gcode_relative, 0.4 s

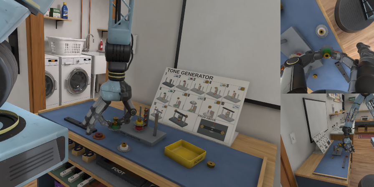R 492 4 82, 1 -1 -100, -80 60 -2, 20, tips 0 -24 158, 30 99 174, 0 20 160, -30 106 171. Camera -99 -438 411, 84 48 -26, 52 -85 9

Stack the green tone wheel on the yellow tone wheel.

G91 G1 X57.7 Y-15.5 Z59.4 A0.1 B0.1 C0.5 S4.8
M100 (index) 0.0 -1.7 0.9
M100 (ring) 0.0 -3.4 1.9
